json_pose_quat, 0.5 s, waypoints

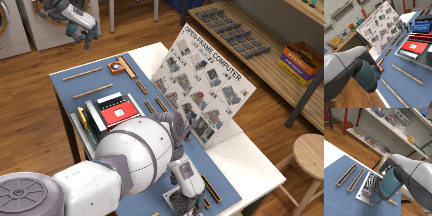R 788 -438 87, 0 1 -100, 14 -99 -1, 64, tips 21 1 154, 21 115 155, 9 54 93. L 679 249 183, 0 0 -100, -95 33 0, 0, tips 30 -54 100, 26 -60 154, 8 -54 93. Camera 501 -738 926, 33 58 -75, 91 -41 8
{"right": {"position": [0.788, -0.438, 0.087], "rotation": [0.003, -0.998, -0.069, 0.001], "gripper": 0.064, "thumb": [0.021, 0.001, 0.154], "index": [0.021, 0.115, 0.155], "middle": [0.009, 0.054, 0.093]}, "left": {"position": [0.679, 0.249, 0.183], "rotation": [0.001, -0.581, 0.814, 0.000], "gripper": 0.000, "thumb": [0.030, -0.054, 0.100], "index": [0.026, -0.060, 0.154], "middle": [0.008, -0.054, 0.093]}}

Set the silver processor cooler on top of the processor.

{"right": {"position": [0.788, -0.437, 0.054], "rotation": [0.000, -0.998, -0.069, 0.004], "index": [0.021, 0.116, 0.154], "middle": [0.009, 0.055, 0.093]}, "left": {"thumb": [0.030, -0.054, 0.101], "index": [0.026, -0.059, 0.154], "middle": [0.008, -0.054, 0.094]}}
